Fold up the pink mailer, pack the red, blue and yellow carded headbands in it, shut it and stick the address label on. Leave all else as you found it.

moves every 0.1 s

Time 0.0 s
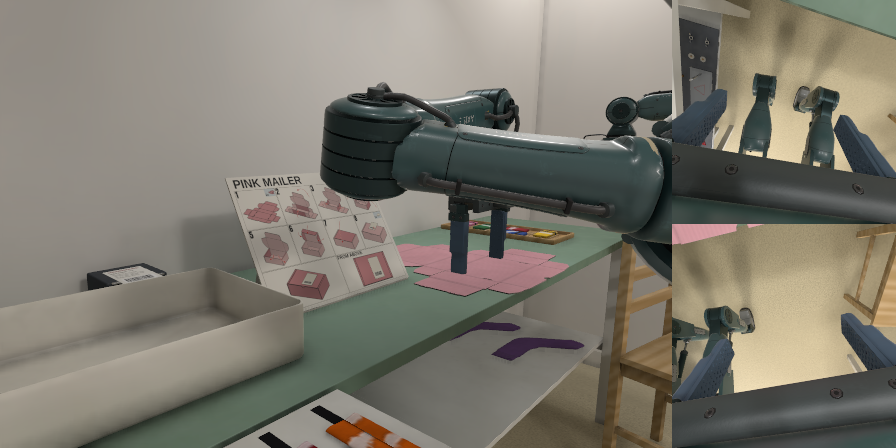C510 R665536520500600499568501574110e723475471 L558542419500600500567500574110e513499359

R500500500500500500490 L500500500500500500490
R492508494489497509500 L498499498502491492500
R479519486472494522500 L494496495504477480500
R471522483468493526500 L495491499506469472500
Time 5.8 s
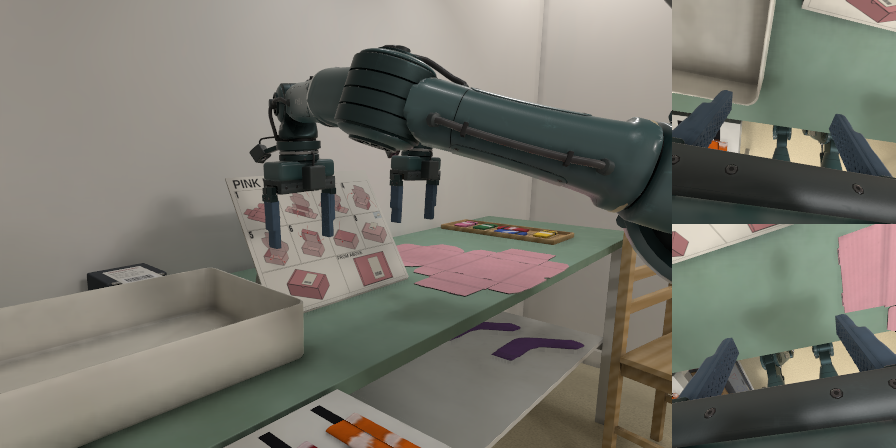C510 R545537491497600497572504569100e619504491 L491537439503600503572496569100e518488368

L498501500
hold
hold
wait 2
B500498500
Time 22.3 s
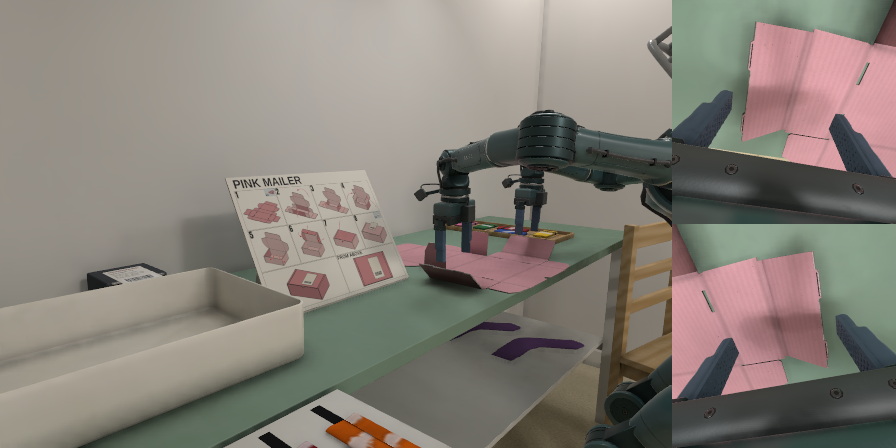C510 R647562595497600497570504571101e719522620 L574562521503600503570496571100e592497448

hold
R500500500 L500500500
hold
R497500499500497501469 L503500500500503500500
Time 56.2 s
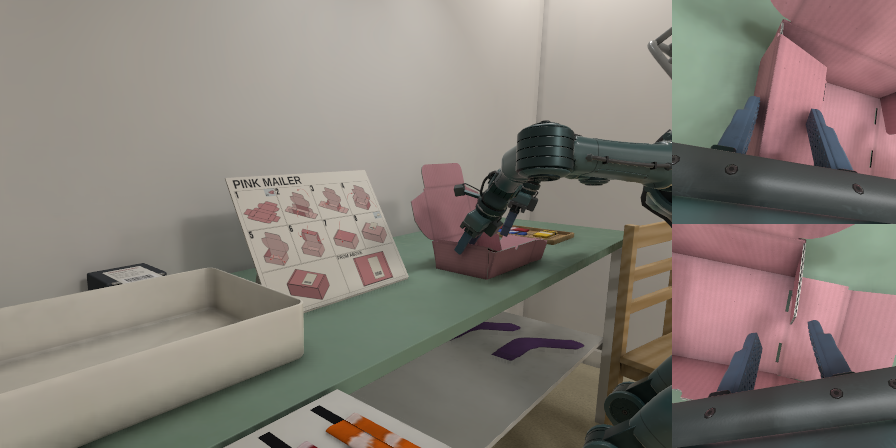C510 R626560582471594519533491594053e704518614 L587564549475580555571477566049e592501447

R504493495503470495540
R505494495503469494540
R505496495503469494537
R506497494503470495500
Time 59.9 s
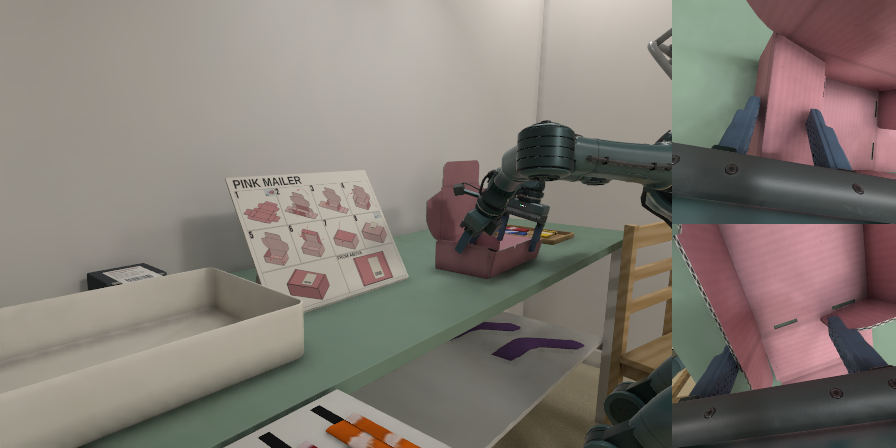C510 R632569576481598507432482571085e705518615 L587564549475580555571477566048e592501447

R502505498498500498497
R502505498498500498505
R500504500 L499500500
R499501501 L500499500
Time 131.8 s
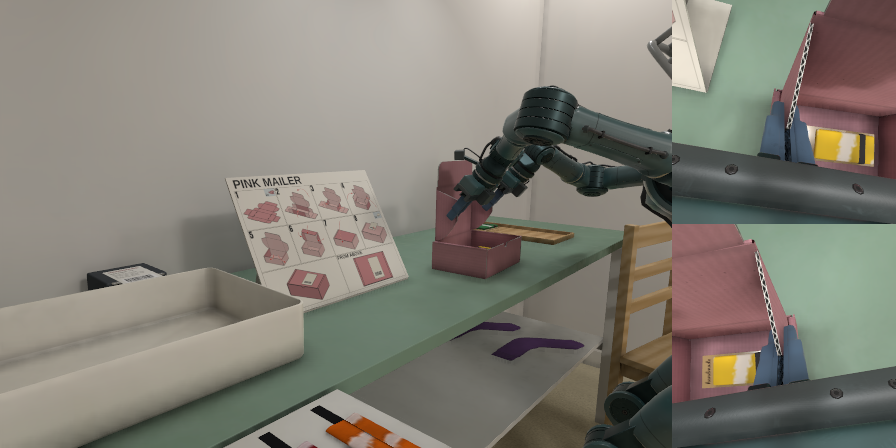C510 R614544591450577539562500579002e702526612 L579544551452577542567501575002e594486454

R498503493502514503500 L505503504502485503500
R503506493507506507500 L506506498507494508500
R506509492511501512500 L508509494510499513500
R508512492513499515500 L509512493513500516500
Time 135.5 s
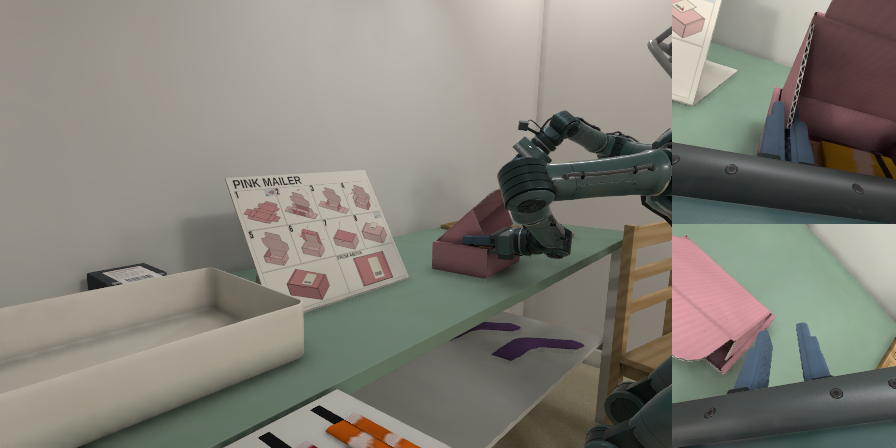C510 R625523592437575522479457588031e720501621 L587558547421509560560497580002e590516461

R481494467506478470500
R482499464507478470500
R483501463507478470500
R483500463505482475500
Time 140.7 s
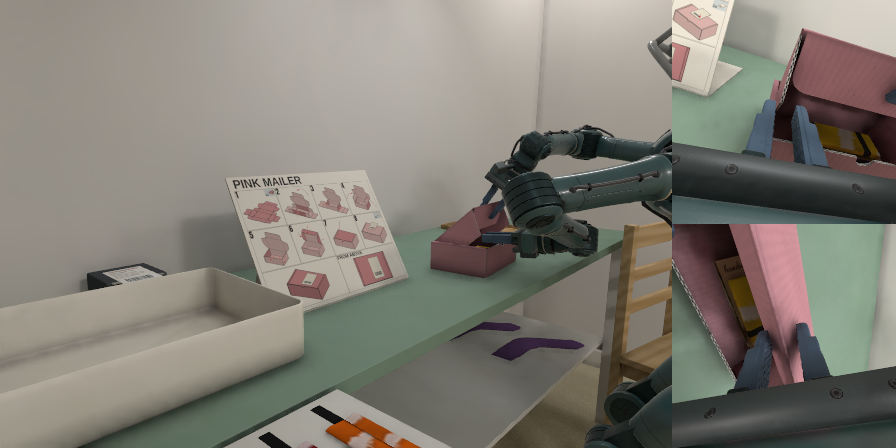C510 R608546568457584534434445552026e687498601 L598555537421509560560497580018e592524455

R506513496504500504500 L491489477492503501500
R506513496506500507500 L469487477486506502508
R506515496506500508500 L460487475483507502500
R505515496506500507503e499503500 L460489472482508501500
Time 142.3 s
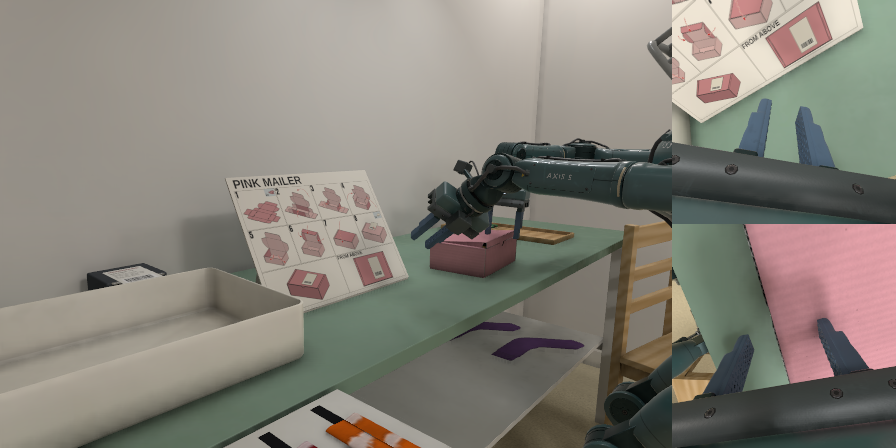C510 R617560561498600501422498562066e684508598 L544545478444566551581555517026e625512395

R501511500e499503499 L467499462481508502500e495499503
R500508500 L466500461480507502500e487498510
R500504501 L466499461481507501500
L466499461481508501500
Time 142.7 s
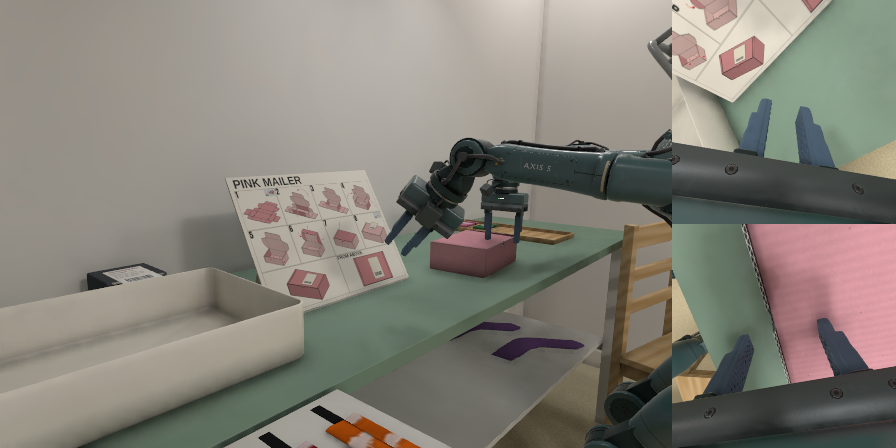C510 R617563560500600500422500562066e683509598 L530545461448577537581558492026e620511399

R500503501500501500503 L466500461481508502500
R500502501500501500503 L466500461483507502500
R500503501 L466499461487505501500
R500502501499500499500 L472499468491503501500
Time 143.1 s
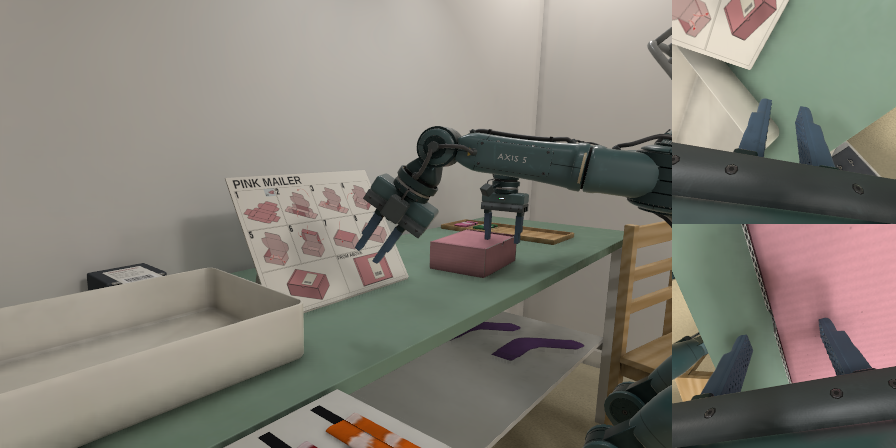C510 R617563560499600501422499562069e683509598 L516545444451584524578554470026e613509405

L485500484
hold
hold
hold
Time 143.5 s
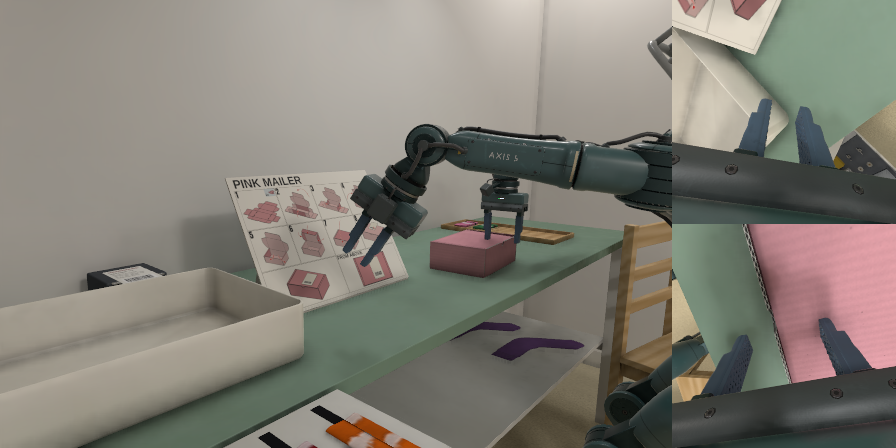C510 R617562560500600500422500562069e683509598 L513545440450584521578554467026e611508407

hold
R500489501
R501475503500500500495
R503463516
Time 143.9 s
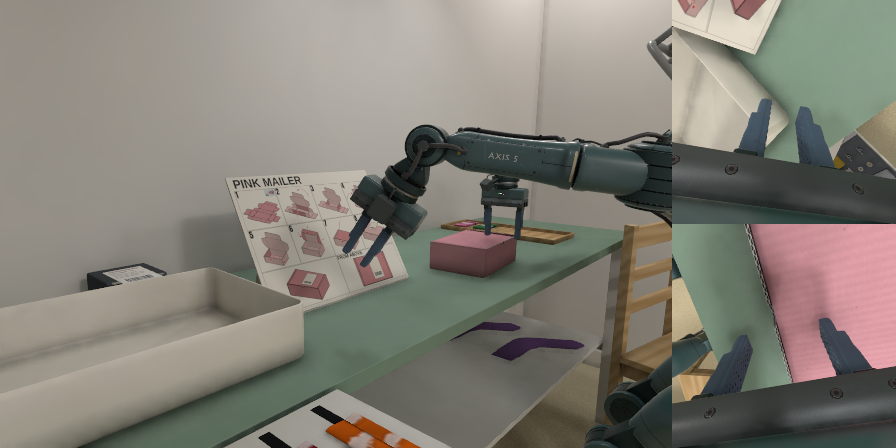C510 R617558561500600500422500562066e684507598 L513545440450584521578554467026e611509407

R507461530500500500495
R510468543
R511478549500499500495e521488518
R512486552e522493518
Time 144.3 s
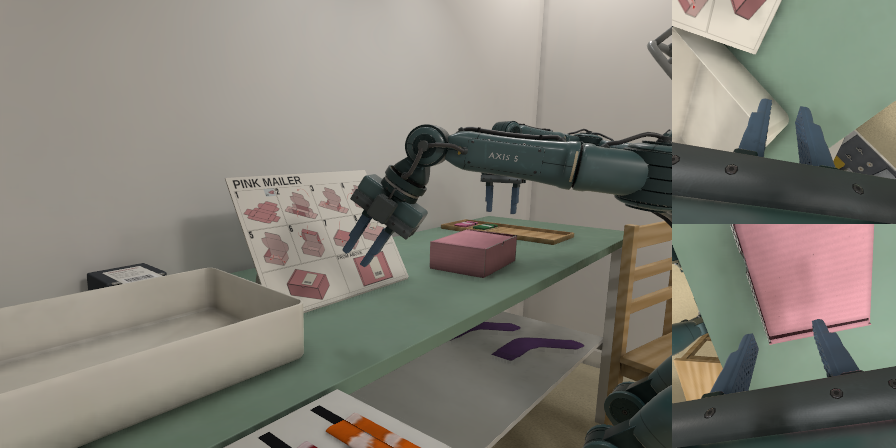C510 R621544577500600500421500562056e691501605 L513545440450584521578554468026e611509407

R512490554500500500495e520495516
R513493554500500499500
R513493554501500499495
R513492554501499500500
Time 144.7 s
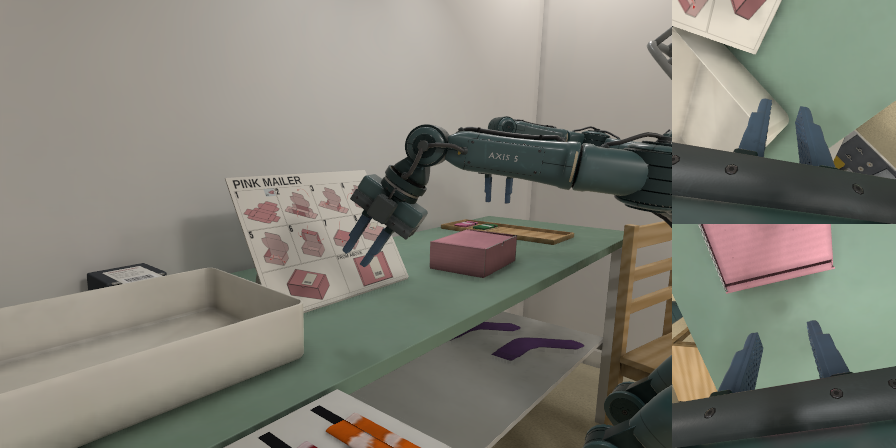C510 R626540601500600500421501562046e699499611 L513545440450584521578554468026e611509407

R512492550501499500495
R507495532
R502499511500500500495
hold
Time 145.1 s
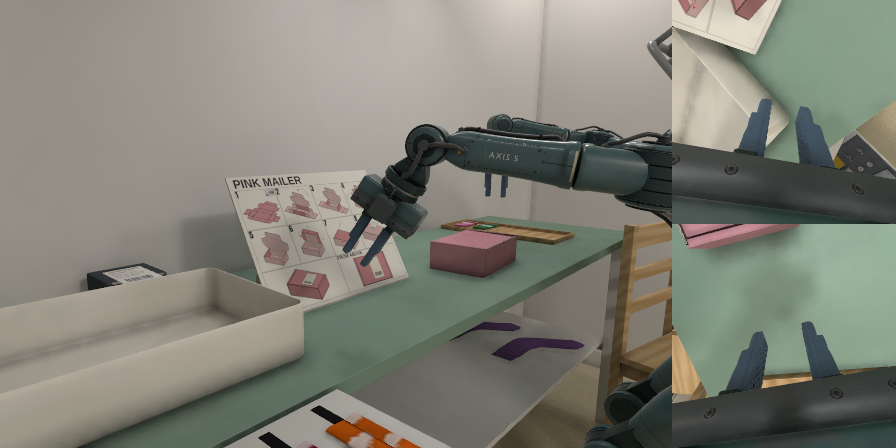C510 R629538615500600500421500561036e703499613 L513545440450584521578554468026e611509407

R500500499500501500495
hold
R500500500500500500495
hold
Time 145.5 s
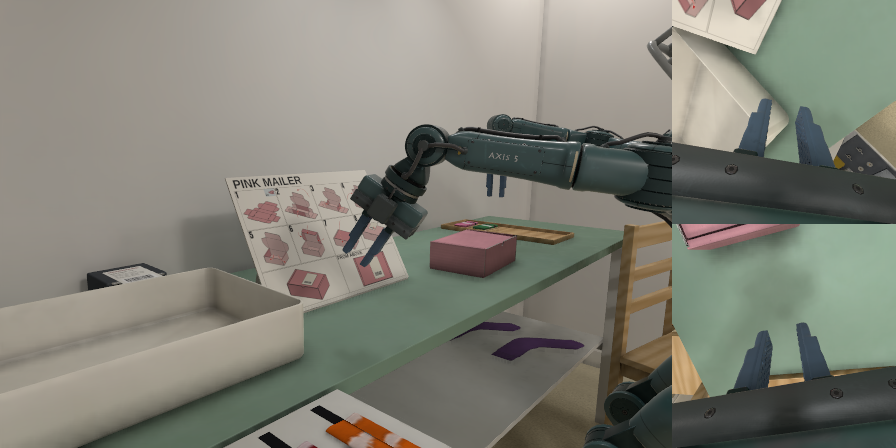C510 R629538615500600500421500561026e703499613 L513545440450584521578554468026e611509407

R500500500500500500495
hold
R500500500500500500495
hold
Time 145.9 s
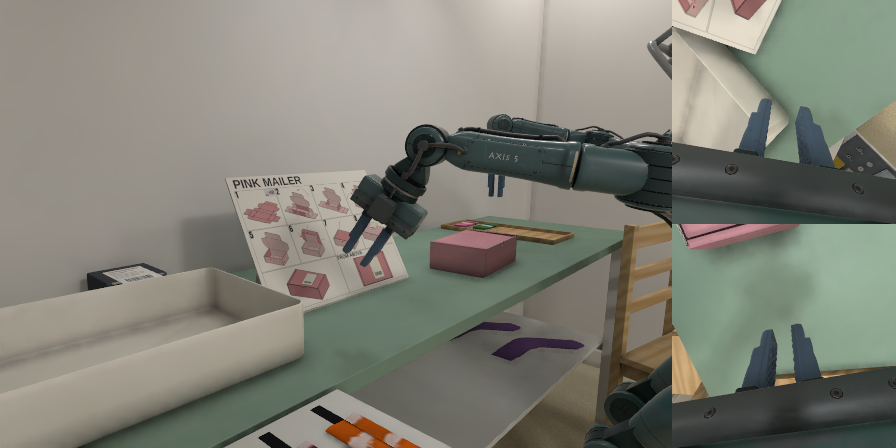C510 R629538615500600500421500561016e703499613 L513545440450584521578554468026e611509407

R500500500500500500495 B500502499
B500504498
R499500499501500500497 B501507496
B501511494
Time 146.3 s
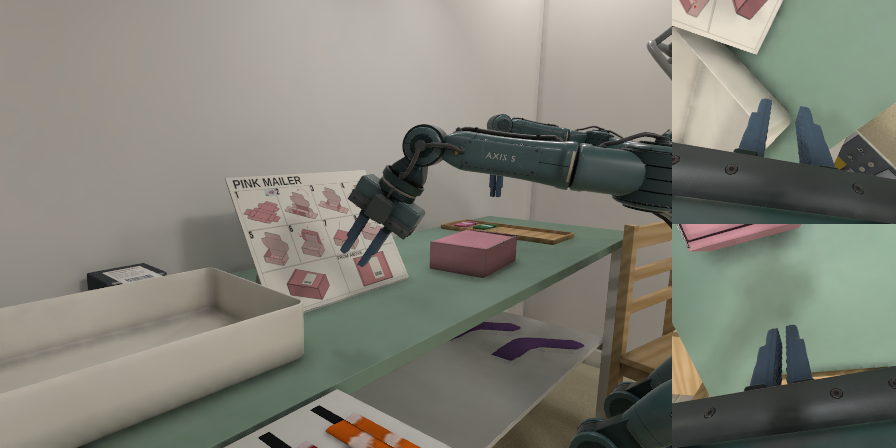C510 R629538614500600500421500562006e702499612 L511545440450584521577554467026e610509406

R500500500500500500497 B501514493
R500500500 B502517492
B502520490
B502522488
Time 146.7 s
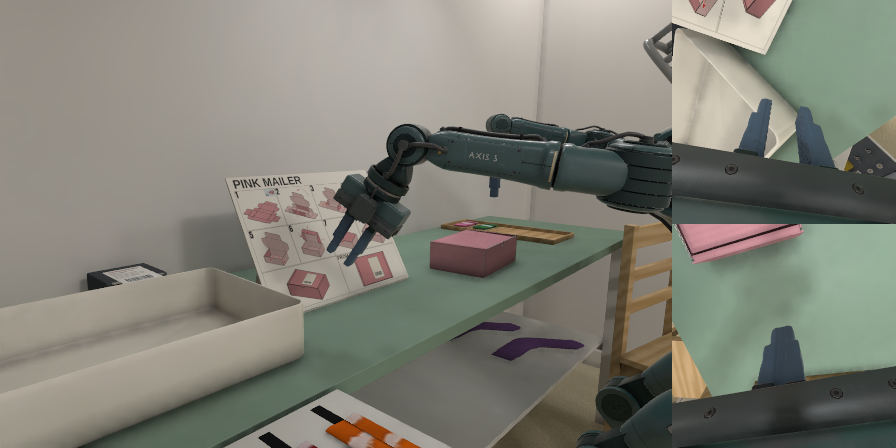C510 R626538611500600500423500564000e700499608 L505544441451584522577554465026e602509404

B502524487
B503527486
B503530485
B503532484
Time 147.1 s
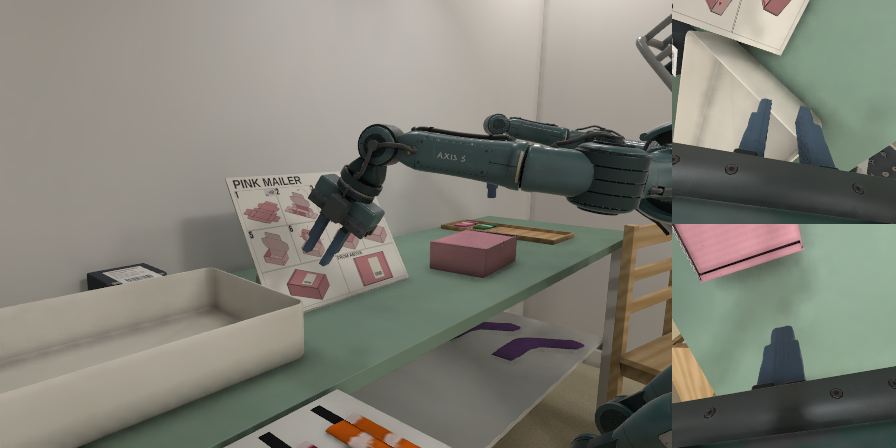C510 R623538607500600500426500567000e697499600 L495545441452584524575554462026e590509401

B503533483
B504535482
B504537481
B504538480
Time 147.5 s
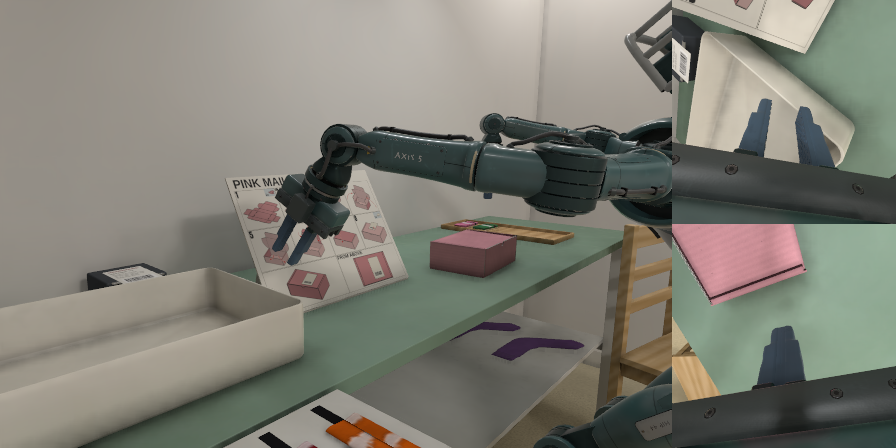C510 R618538601500600500429500571000e691499591 L481545443453584527573554458026e574509397

B504538480
B504539480
B504540479
B505540479
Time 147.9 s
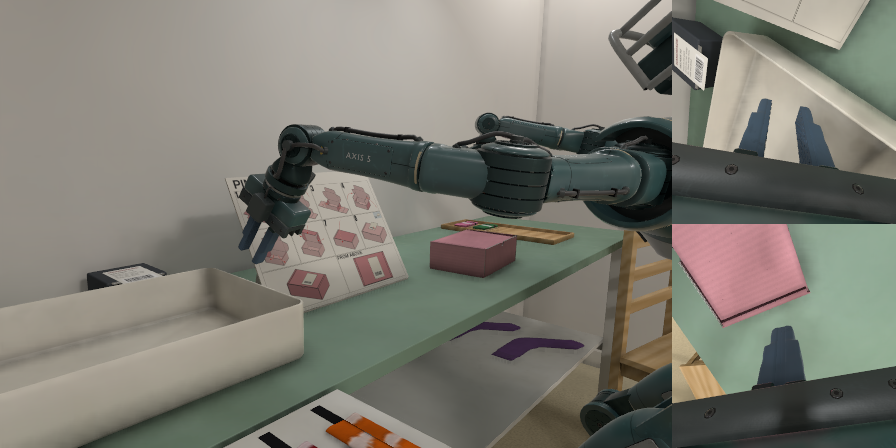C510 R612538595500600500434500575000e685499580 L466545446455584530570554454026e556509394

B505540479
B504539480
B504539480
B504538480
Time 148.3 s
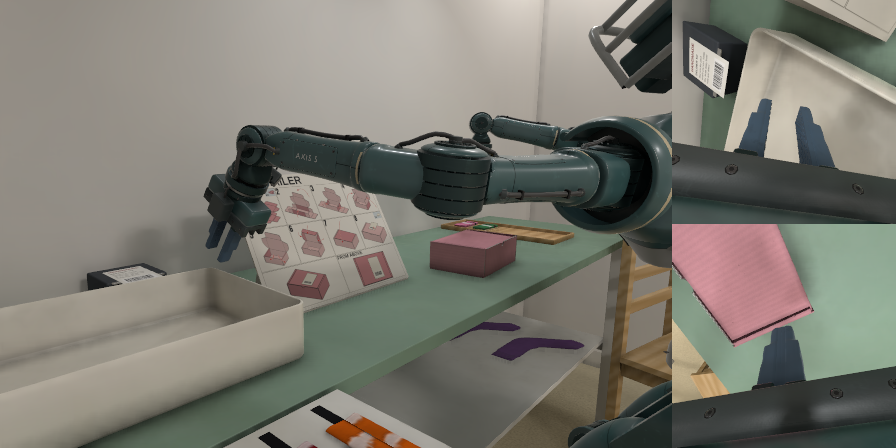C510 R606538590500600500439500579000e678499570 L451545450457584533567554449026e538509393

B504537480
B503536481
B503535482
B503533483
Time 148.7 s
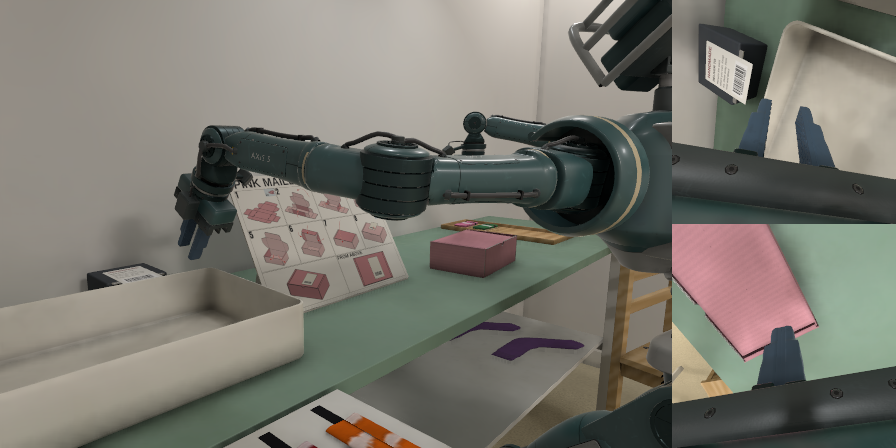C510 R600538585500600500443500582000e671499561 L437545454459584535564554446026e521509392

B504531484
B503529485
B503527487
B502524488
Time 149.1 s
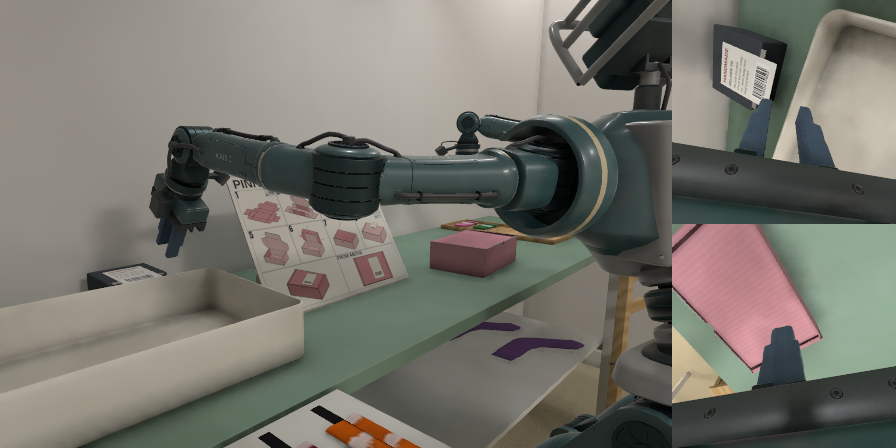C510 R595538581500600500447500585000e664499555 L426545458460584537562554443026e507509392

B502521489
B502518490
B502516492
B501513493
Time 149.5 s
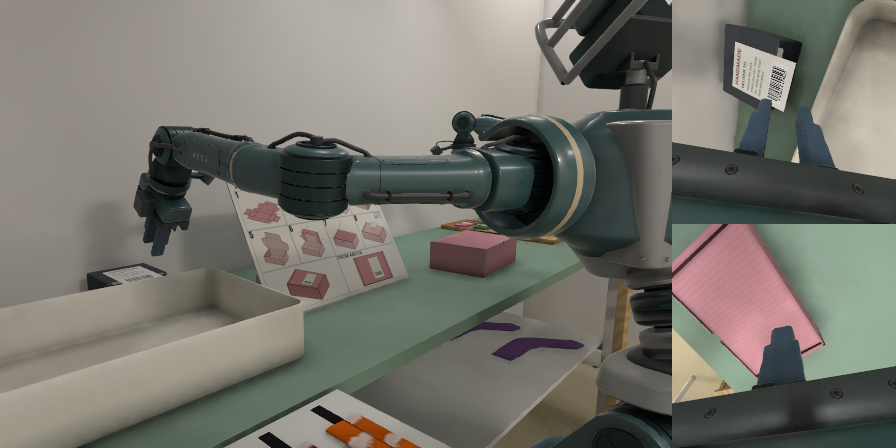C510 R592538579500600500449500586000e660499551 L419545461462584538560554441026e498509393

B500510495
B500507497
B501504498
hold
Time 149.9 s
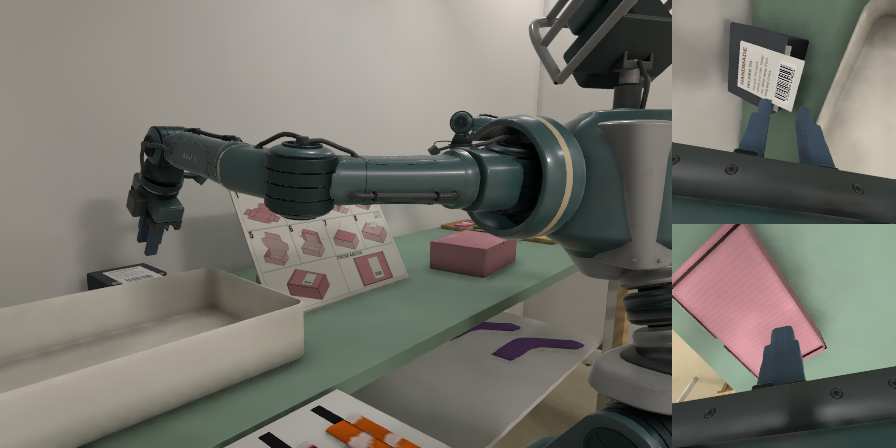C510 R590538578500600500450500587000e658499549 L417545462462584538559554440026e495509393

hold
hold
hold
hold
hold
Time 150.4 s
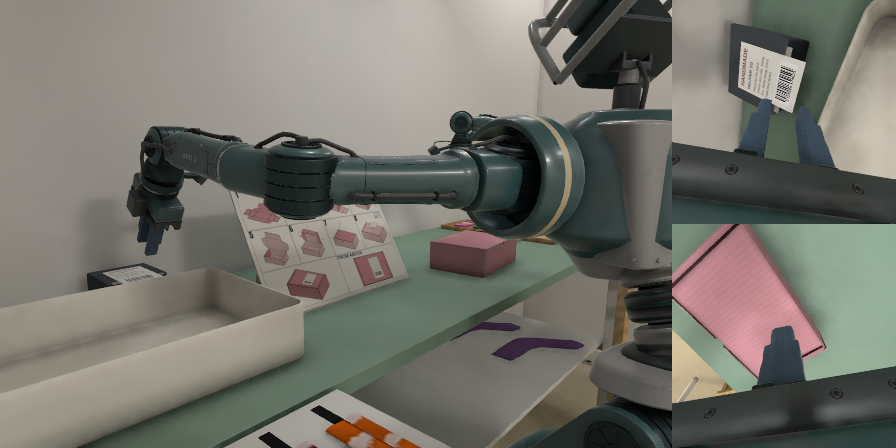C510 R590538578500600500450500587000e658499549 L417545462462584538559554440026e495509393

L498511502500499500500
L496523504499497499500
L494528506
L493526508
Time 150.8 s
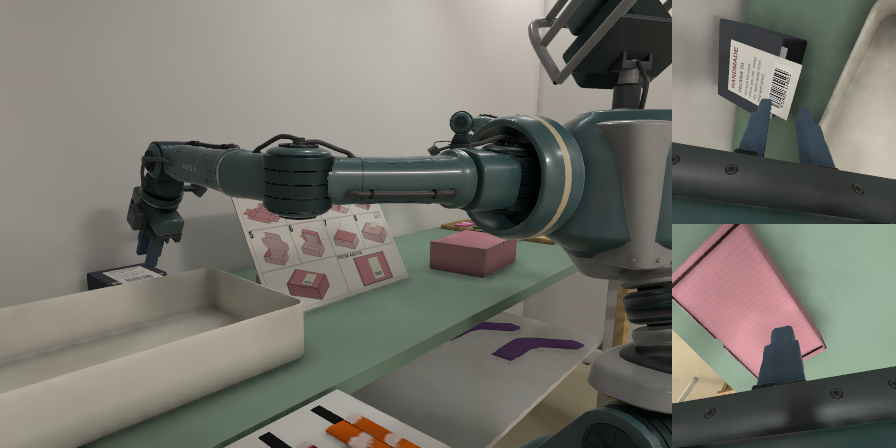C510 R590538578500600500450500587000e658499549 L415552464462585537561553441026e494509395

L493522507501500501500
L494518507502500502500
L494514506503500503500
L494511506504500504500
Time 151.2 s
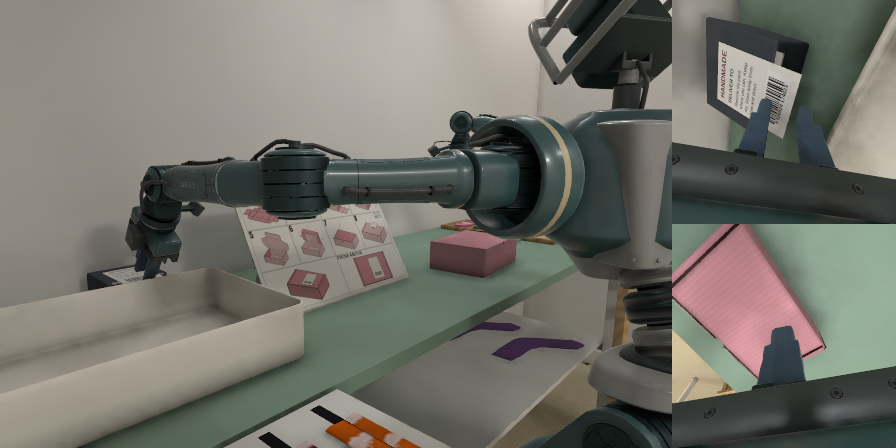C510 R590538578500600500450500587000e658499549 L412560467460583539560556443026e493510398

L495506505506500506500
L496502505508500508500
L496499504509500508500
L497497503508500508500
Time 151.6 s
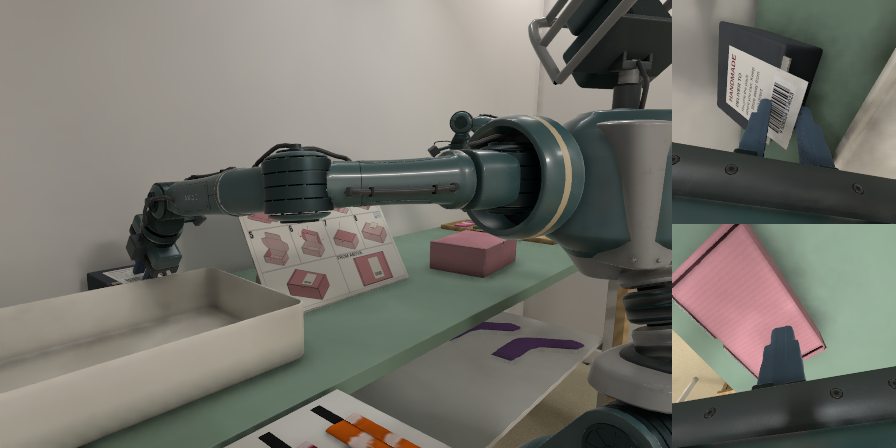C510 R590538578500600500450500587000e658499549 L410562469451574547553568449026e494511395

L498497502507500508500
L499496501507500507500
hold
hold
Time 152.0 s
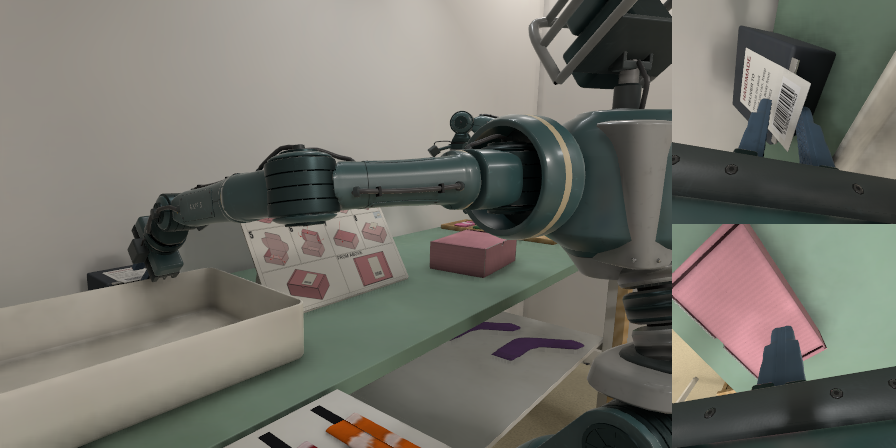C510 R590538578500600500450500587000e658499549 L409560469445564553547576456027e495511391

hold
L500498500
L501496499500500500495
hold
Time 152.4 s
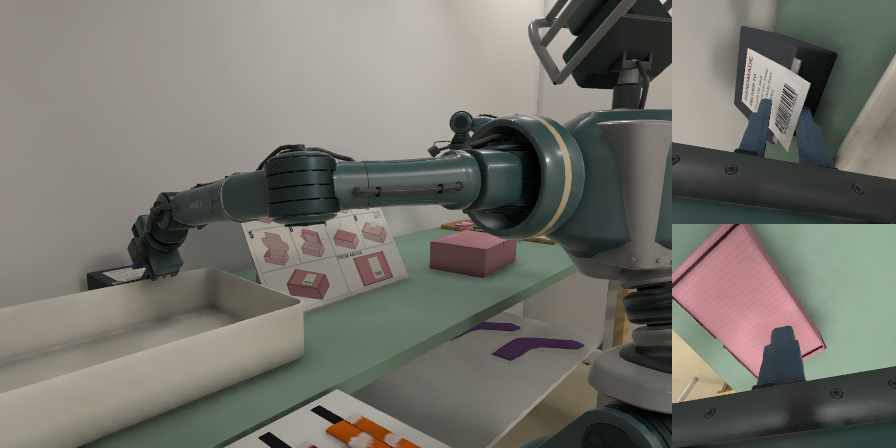C510 R590538578500600500450500587000e658499549 L410560469445565553547576456022e495511391

L501499500500500500495
hold
L500500499500500500495
hold
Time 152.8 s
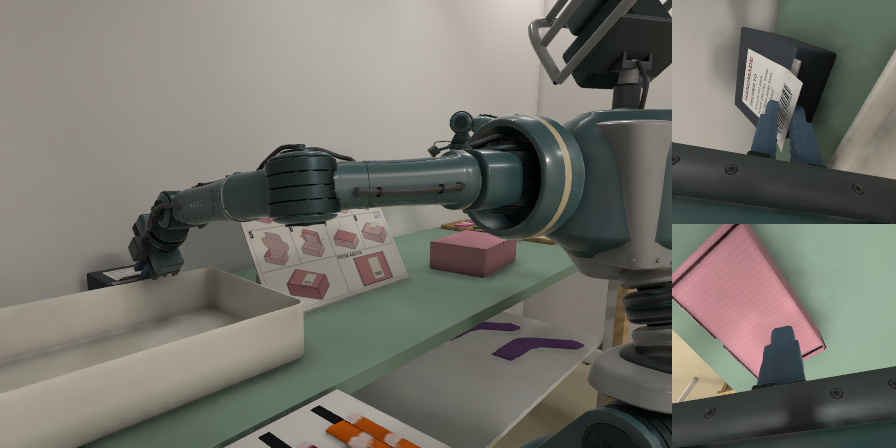C510 R590538578500600500450500587000e658499549 L410559469445564553547576456012e496511390

L500500500500500500497
hold
L500500500500500500497
hold
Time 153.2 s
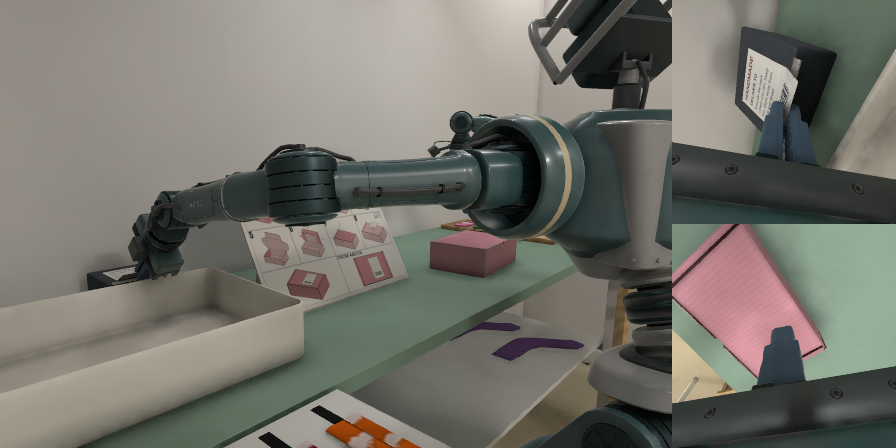C510 R590538578500600500450500587000e658499549 L410559469444564553546577456003e496511390

L500502499500500500497
L501503499
L503505497
L505501495498500498500
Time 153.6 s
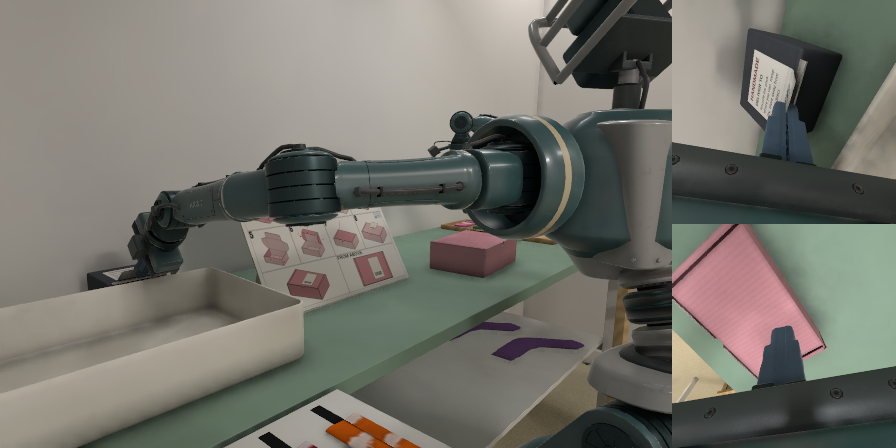C510 R590538578500600500450500587000e658499549 L409558469443562554545578457000e496511390

L509495491498500498500
L514483485500500500500
L517472484502500502500
L519464481505500505500
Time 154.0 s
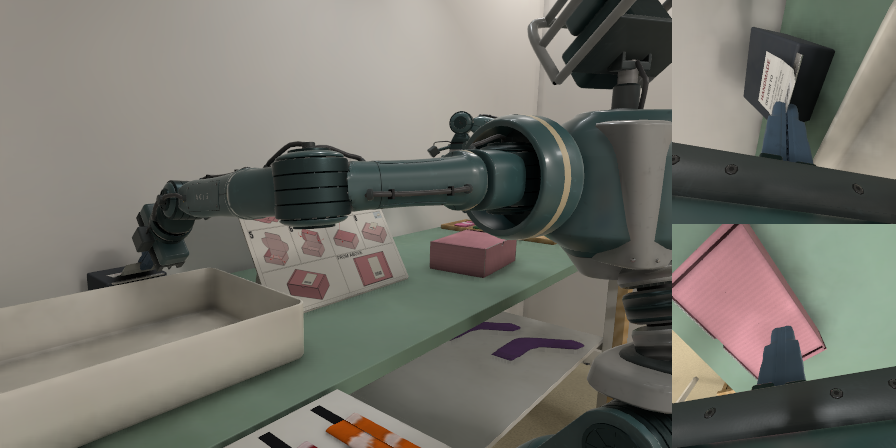C510 R590538578500600500450500587000e658499549 L415552464443562554545579457000e500510382

Re500499500 L518459483509500508500e522503466
L515459486510500510500e521506471
L512461490510500510500
L508466493508501509500
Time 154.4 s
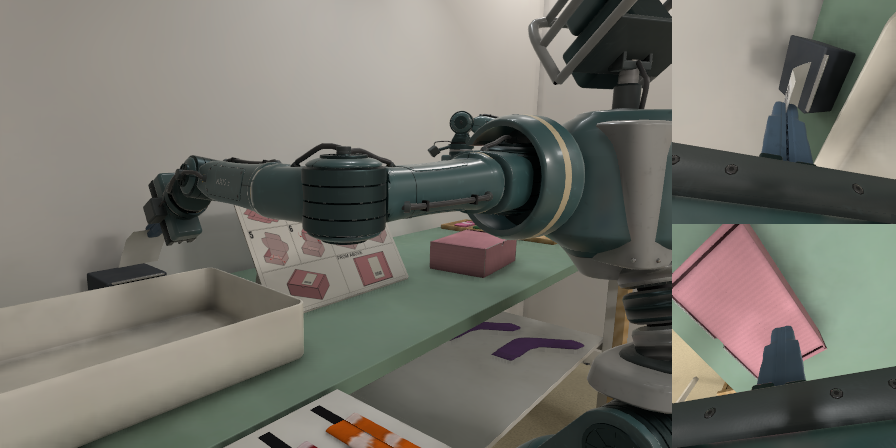C510 R590538578500600500450500587000e658499549 L421535458435546561533589468000e508512370

L505473495507501507500
L503485497
L501495499502500501500
hold
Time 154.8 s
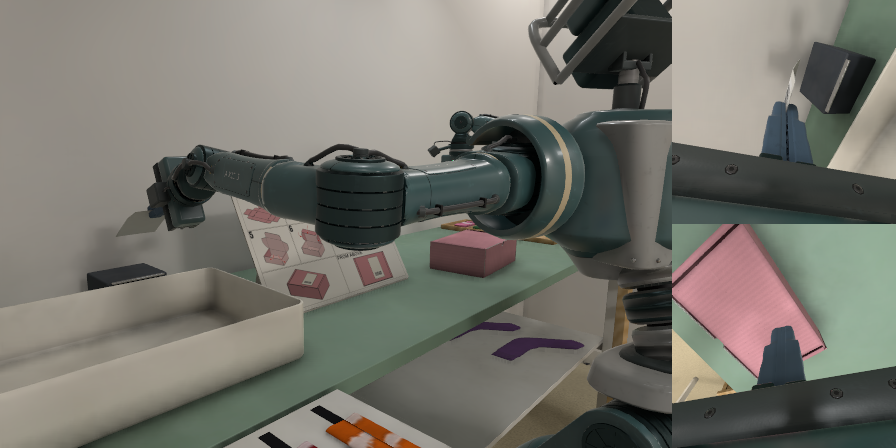C510 R590538578500600500450500587000e658499549 L423527456433538564527593474000e511512367

hold
L500500500
hold
B500499501
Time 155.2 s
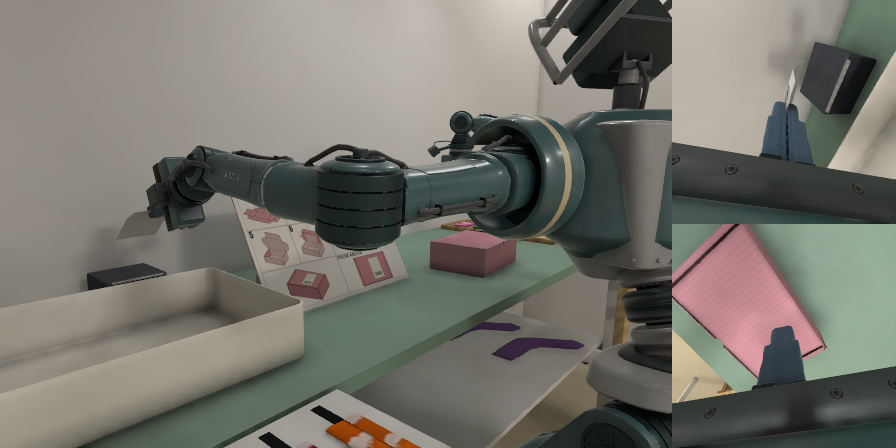C510 R590538578500600500450500587000e658499549 L423528456433537564527593474000e511512367

B499496503
B498492506
B497487510
B496483513
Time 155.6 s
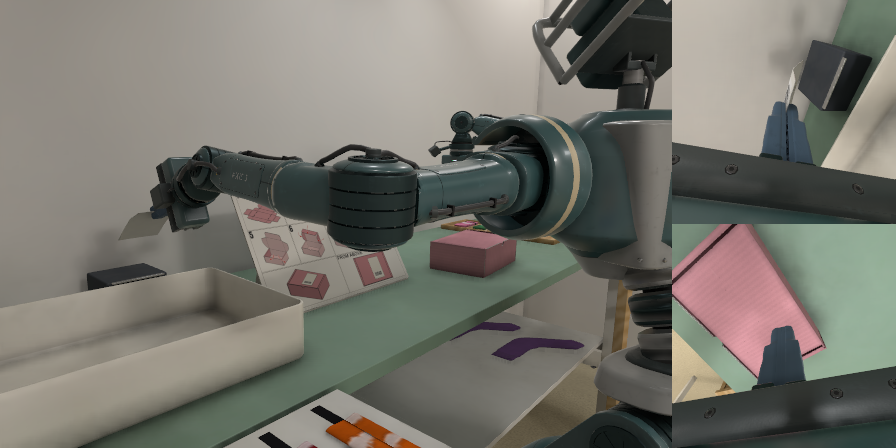C510 R591538579500600500449500586000e660499550 L425528454432537563528593475000e516512366

B495479516
B494475519
B493471522
B493469524
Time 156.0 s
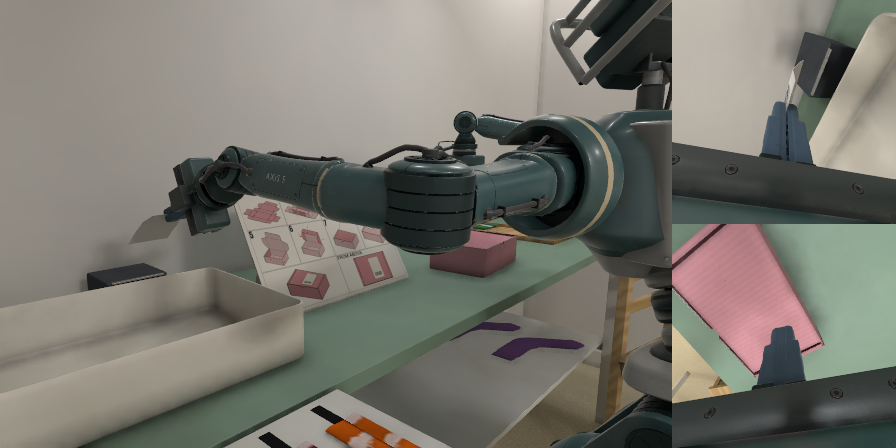C510 R593538579500600500444500583000e663499555 L435528445429537559529593476000e530512362

B492467526
B492465527
B491463529
B491461530
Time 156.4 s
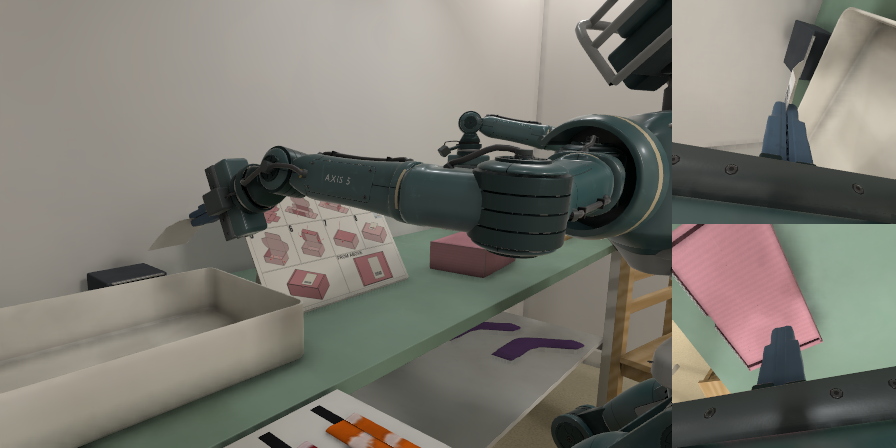C510 R597538580500600500438500578000e669499561 L450528434424537553531593479000e551512359

B492461530
B492461529
B492463529
B491464528
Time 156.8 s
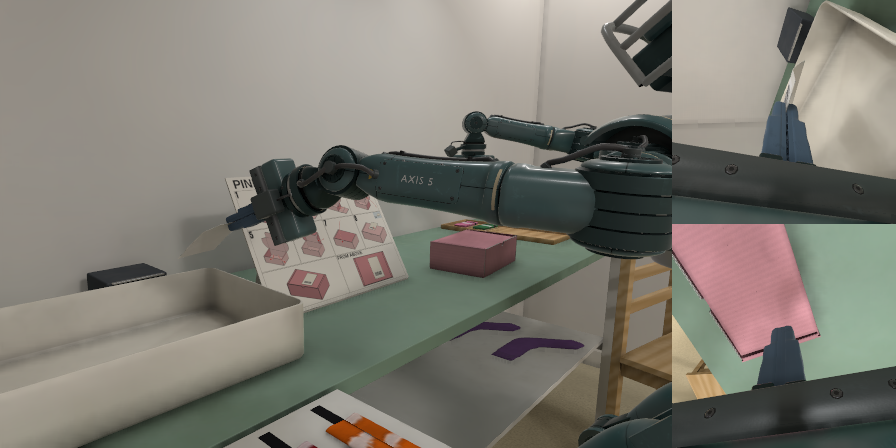C510 R601538582500600500431500572000e674499570 L467527423420537546532593482000e574512357

B492465528
B492467526
B493469524
B494472521
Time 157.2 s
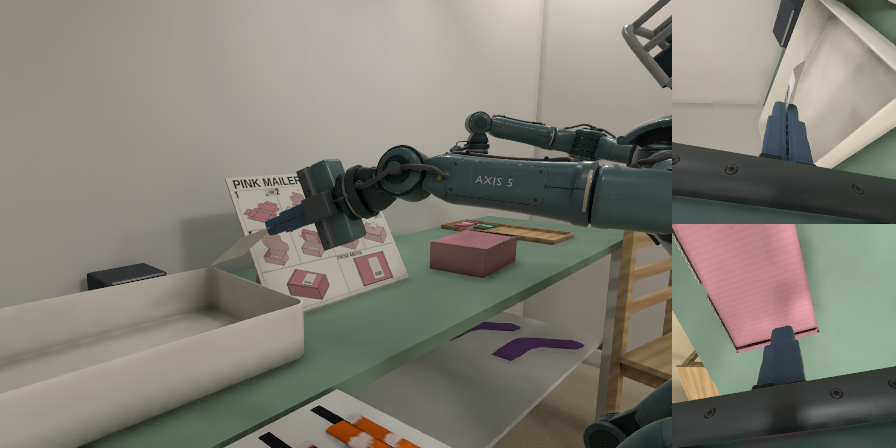C510 R603538583500600500426500567000e677499577 L483527415416537540534593484000e595512357

B494476518
B495480515
B496484513
B497488510
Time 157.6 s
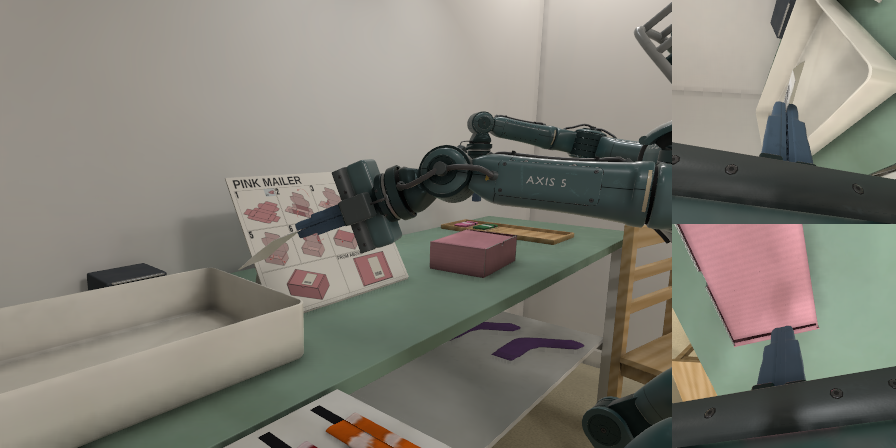C510 R605538585500600500422500563000e679499582 L493527410414537536534593486000e608512359

B498492506
hold
hold
hold
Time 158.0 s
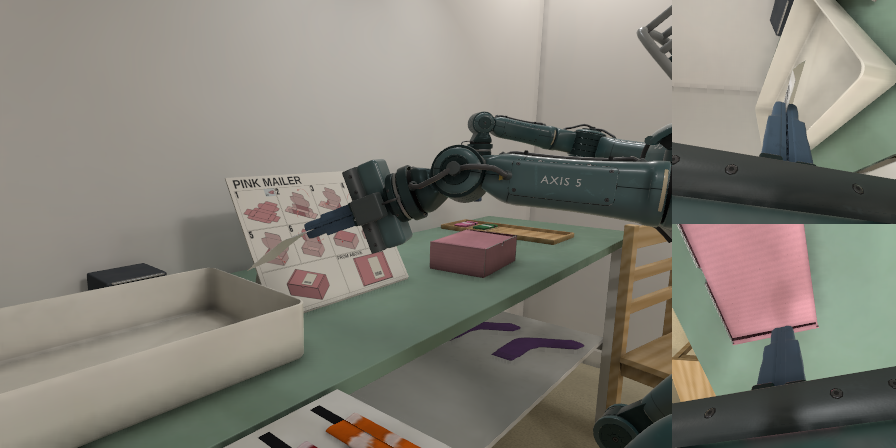C510 R606538585500600500422500562000e680499583 L495527409414537535535593486000e611512359

hold
hold
hold
hold
L512501519500501499500
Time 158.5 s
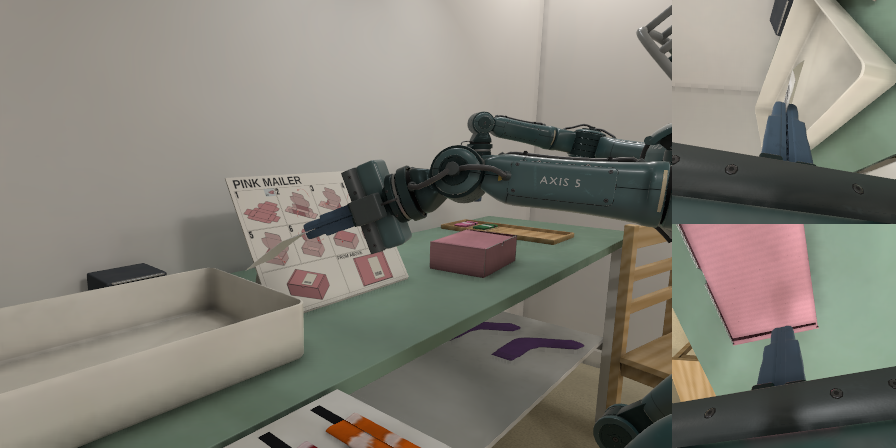C510 R606538585500600500422500562000e680499583 L495528409414537535535593486000e611512359

L524501538500502499500
L530500546499503499500
L530501545499503498500e497506502
L529501545499502497500
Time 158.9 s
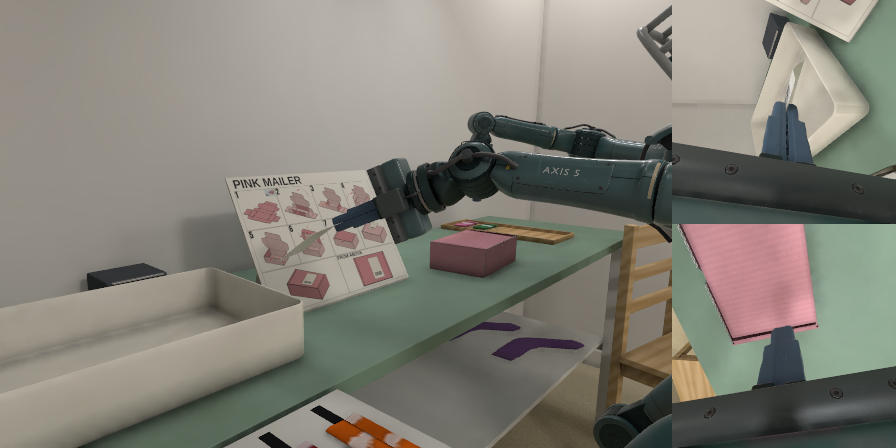C510 R606538585500600500422500562000e680499583 L506528427416540538536592484000e610513359

L528500545499502497500
L529500546499503497500
L529500546499503497500
L529500545499503497500
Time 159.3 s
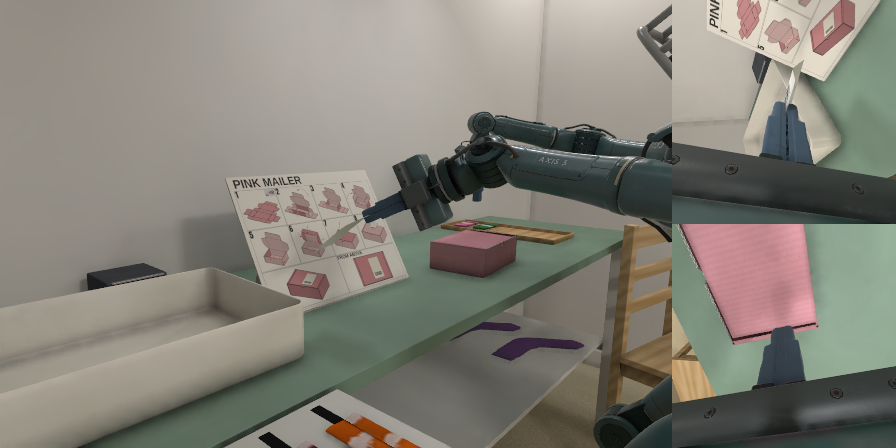C510 R606538585500600500422500562000e680499583 L518528447419544540540590481000e604512362

L529501545499503496500
L529500545499502496500
L529500545499502496500
L530500544499503496500
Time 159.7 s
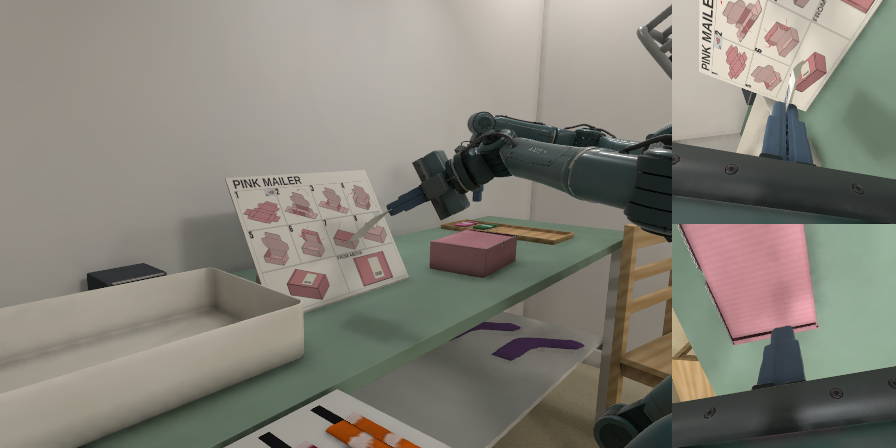C510 R606538585500600500422500562000e680499583 L531528466423549542544587479000e591510371

L530499544499503496500
L531500544500503496500
L532500544500503497500e471489542
L532500542500502497500
